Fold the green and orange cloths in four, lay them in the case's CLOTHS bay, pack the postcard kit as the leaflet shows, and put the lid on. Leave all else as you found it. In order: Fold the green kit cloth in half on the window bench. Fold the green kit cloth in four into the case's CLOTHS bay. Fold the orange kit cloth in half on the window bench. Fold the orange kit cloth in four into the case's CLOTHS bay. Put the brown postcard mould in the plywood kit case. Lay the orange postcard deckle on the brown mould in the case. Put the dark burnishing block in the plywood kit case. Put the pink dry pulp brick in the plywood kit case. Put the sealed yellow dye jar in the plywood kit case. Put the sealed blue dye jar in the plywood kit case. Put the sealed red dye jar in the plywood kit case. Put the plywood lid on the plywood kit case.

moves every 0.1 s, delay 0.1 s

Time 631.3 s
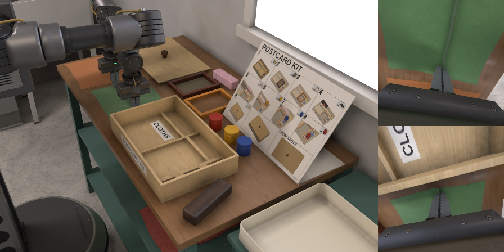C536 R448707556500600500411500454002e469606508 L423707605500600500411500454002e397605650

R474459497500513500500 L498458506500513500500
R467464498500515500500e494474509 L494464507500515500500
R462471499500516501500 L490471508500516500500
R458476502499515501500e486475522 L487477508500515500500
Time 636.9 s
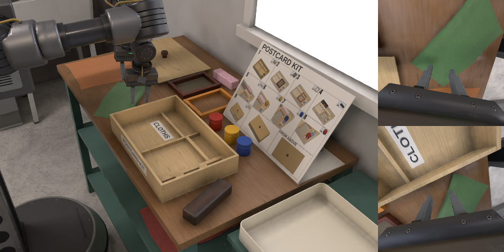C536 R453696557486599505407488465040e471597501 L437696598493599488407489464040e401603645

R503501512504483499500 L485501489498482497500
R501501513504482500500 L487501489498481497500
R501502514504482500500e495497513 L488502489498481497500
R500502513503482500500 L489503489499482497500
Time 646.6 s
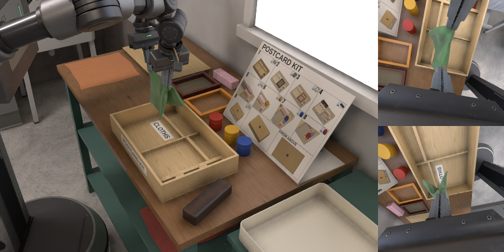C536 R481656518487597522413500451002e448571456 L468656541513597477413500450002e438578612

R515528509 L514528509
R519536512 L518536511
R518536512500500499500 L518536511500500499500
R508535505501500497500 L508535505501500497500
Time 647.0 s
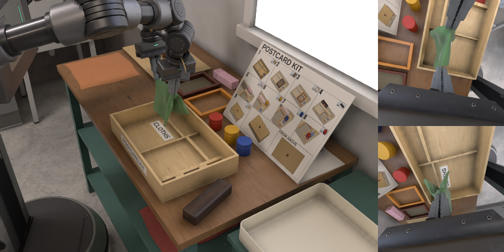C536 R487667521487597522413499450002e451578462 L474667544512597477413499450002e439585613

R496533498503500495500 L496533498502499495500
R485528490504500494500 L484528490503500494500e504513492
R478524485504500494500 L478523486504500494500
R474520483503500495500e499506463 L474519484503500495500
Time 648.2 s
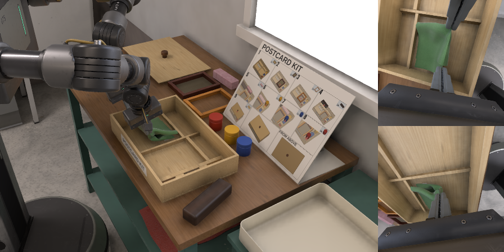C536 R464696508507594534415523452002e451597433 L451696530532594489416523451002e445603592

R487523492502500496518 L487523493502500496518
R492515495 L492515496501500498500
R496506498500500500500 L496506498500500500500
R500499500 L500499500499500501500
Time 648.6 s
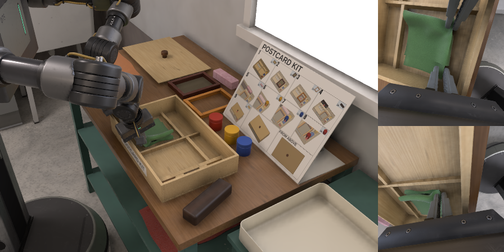C536 R460704505510593535416527452013e450604429 L447704528536593491417527452019e444610583

R499498501499500502500 L499498500499500502500
R497499499496500507500 L497499499497500506500
R495501497494500511500 L494501497494500511500
R493502496492500513500 L493503497492500514500e499505527
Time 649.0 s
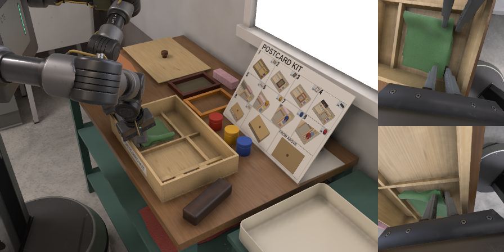C536 R459704504504595532415520451020e450603431 L446703527530595488415520451020e445611585

R493499497492500513500 L494500497492500513500
R499483499494500510500 L499483498494500510500
R507466501497500506500e500471509 L507465501496500506500
R519458508 L519457508
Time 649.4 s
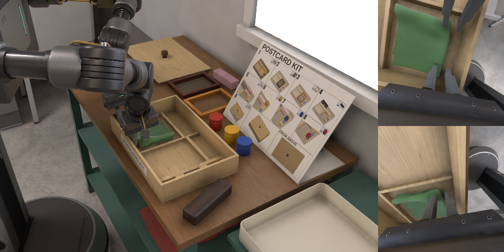C536 R458700504489597523413502451020e452600437 L445700526514597479414502450020e444611596

R528460515499499501500 L528460516499500501500
R535463521 L536464521
R536468523 L537469522
R524480515 L524480514
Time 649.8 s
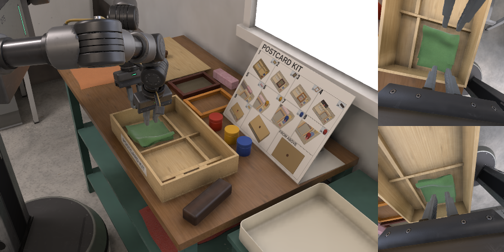C536 R470683510487597522413500450020e452588444 L457684533513597477414500450020e443599605

R509493505 L508492504
hold
hold
L500500500
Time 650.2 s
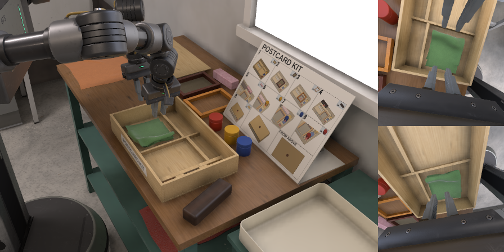C536 R474680512487597522413500450020e452585449 L461680535513597477414500450020e442595608

R500500501
hold
R500499501 L500500501
R500500501 L500500501
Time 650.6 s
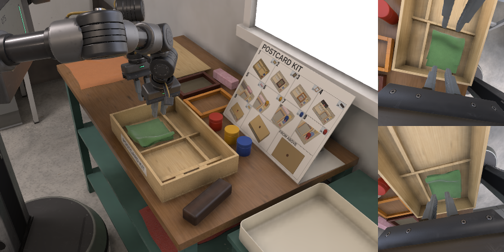C536 R474680513487597522414500450020e452585449 L461680535513597477414500450020e442595608

R500500501
hold
hold
hold
B500500503
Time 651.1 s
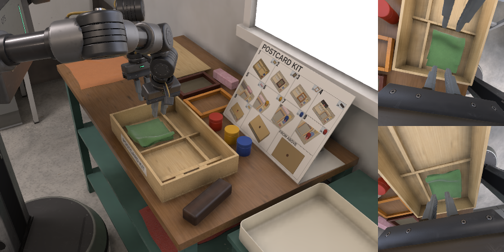C536 R474680513487597522414500450020e452586449 L461680535513597477414500450020e442595608

B500500510
B500500522
R500500502 L500500502 B500500534
B500500545
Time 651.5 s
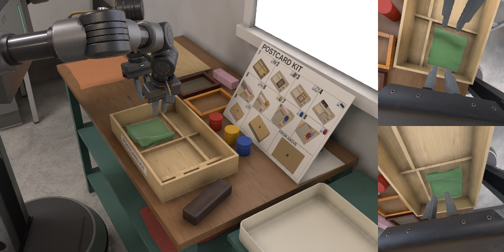C536 R474680516487597522415500447020e454586452 L461680539514597478415500447020e440595611

B500500555
R499500501 L499500501 B500500564
R499500501 B500500570
B500500575
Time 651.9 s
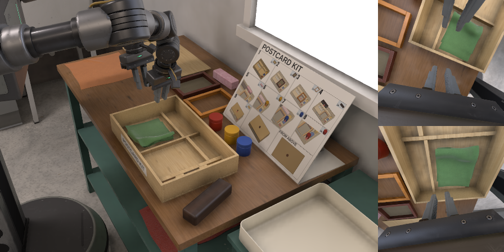C536 R474680538484597520424500435020e463586471 L457680558517597480424500435020e425595626

R499499501 B500500579
B500500581
B500500580
L499499500 B500500578
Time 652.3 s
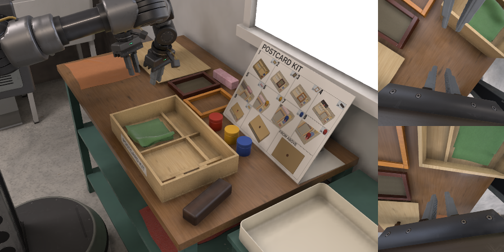C536 R466680569479597515441500419020e472586501 L445680584521597484441500419020e399595644

B500500576
B500500570
L500500500 B500500562
R501500499 B500500554
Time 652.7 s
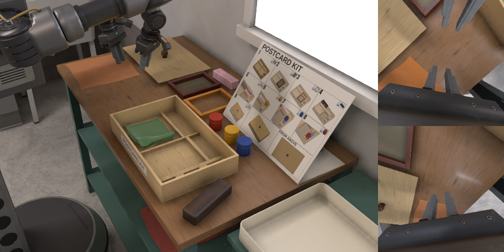C536 R453680596477597510460500408020e473586531 L429680606524597489460500408020e371595654

L501500499 B500500545
Le502496498 B500500535
L501500499 B500500523
R501500499 B500500511
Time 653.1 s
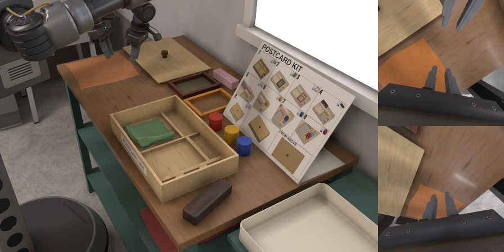C536 R442680611476597507473500404020e470586550 L417680618525597493473500404020e353595657

R501500498 L501500498
hold
hold
hold
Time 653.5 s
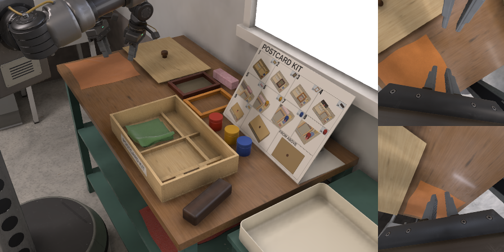C536 R440680613475597507475500403020e470585552 L415680619525597493475500403020e350594657

hold
R494501504499508498520 L487502514501508502520
R488503507498516496500 L476504527502516505500
R483506508498519494500 L470506536502519506500
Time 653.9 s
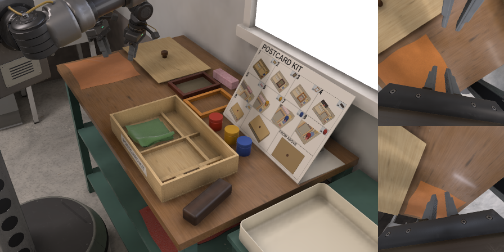C536 R440680613476597507471500404020e470586553 L414680621524597493471500404020e349594658

R482508508497518494500 L470508537502518505500
R481512506497518495500 L472512537503518505500e481498509
R481515505497519495500 L474514537504519505500e484496507
R479518504497519495500 L476517538504519505500
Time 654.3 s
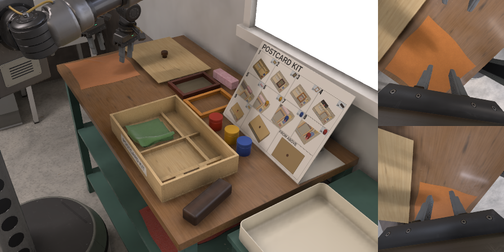C536 R433684616486599508447500415040e465588559 L402684636514599491447500415040e339593663

R477520503496519495500 L477520540504519505500
R474523503495519496500 L479524541505519505500
R473525503495518496500 L481525541505518504500
R472528503495518496500 L483528540505518504500
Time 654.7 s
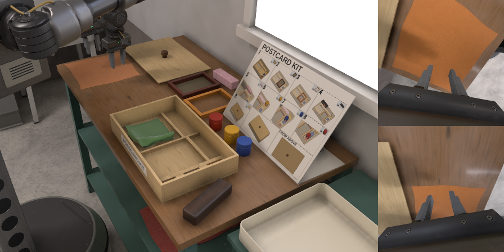C536 R423692618495600505426500433040e456595568 L392692652505600494426500433040e335595665

R473528502496517497500e469522521 L485528537505517503500e501509500
R481519501497511498500 L491519524504512502500e502506500
R493507500 L497507510
hold
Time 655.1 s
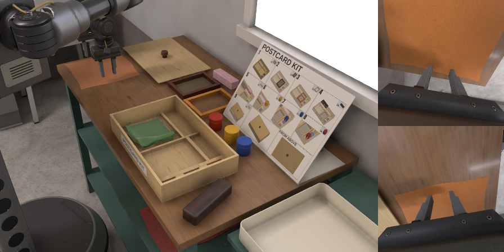C536 R413702619500600500413500451040e445603576 L386703667500600499413500451040e335599666

R501500499501500500500
hold
hold
hold
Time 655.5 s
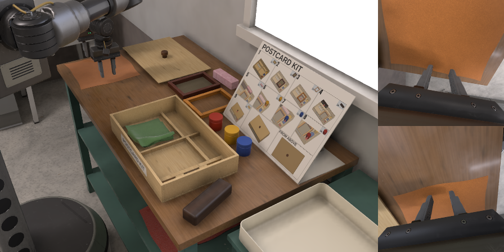C536 R413703619500600500412500452040e445604576 L386703667500600500412500452040e335599666

hold
L500499498
hold
hold
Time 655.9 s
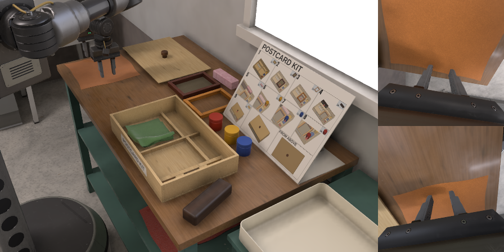C536 R413703619500600500412500452040e445604576 L386703667500600500412500452040e335599666

hold
R500509499 L499509498
R500518498500499500500 L499518497500499500500
R500519498 L499519497
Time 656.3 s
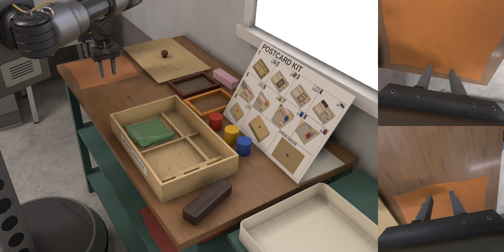C536 R413704619500600500412500452040e445604576 L386704666500600500412500452040e335600666

R500512500500500500492 L500512500500500500492
R499506500500500500500 L499506500
R499503500500500500490 L499503501500500500490
R499503501500500500490 L499503501500500500490
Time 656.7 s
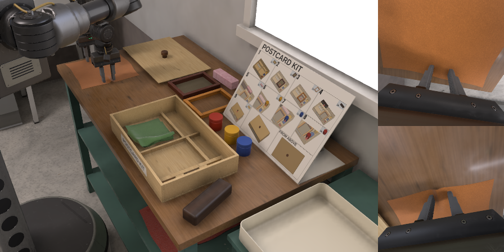C536 R413709618500600500413500451032e444608576 L386709666500600500413500451032e336604666

R500503503500500500490 L499503502500500500490
L499503502500500500492
R500503503500500500491 L499503503500500500490
L498503503500500500494
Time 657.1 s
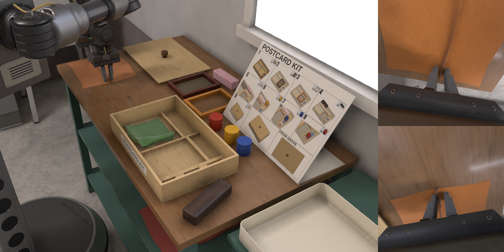C536 R412709619500600500413500451017e443609576 L386709666500600500413500451015e335604666

R499503502 L498503503499499500495
R499503503 L498503503
L499503503500500500500
hold
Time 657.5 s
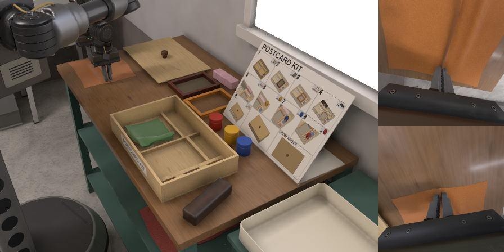C536 R412709619500600500413500451008e443609577 L385709667500600500413500451003e335604666

R500500501 L499500502
R498485500500502500500 L501485502500501500500
R496468498500504500495 L502468502500503500495
R493458492500505500500 L500458496500505500500
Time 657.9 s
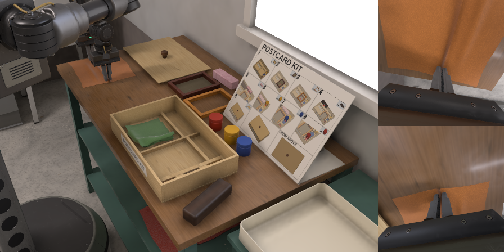C536 R412707619500600500412500452006e443608577 L385707667500600500412500452002e334603666

R489459485500505500500e507471495 L496458489500505500500e492468500
R485467478500504500500e506476495 L493466482500505500500
R482473473500504500500e505480495 L490473478500505501500
R479479470500504500500e503483496 L488480473499505501500
